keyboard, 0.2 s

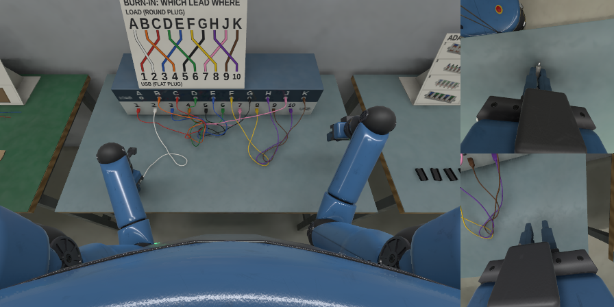R 367 642 407, 0 93 38, 100 0 0, 21. L -365 789 263, -5 99 -16, -96 0 29, 8. Base. Head 0 62. Camera 803, 0 88 47, 100 0 0

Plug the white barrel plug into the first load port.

L> r17 w5 i3 j1 x8
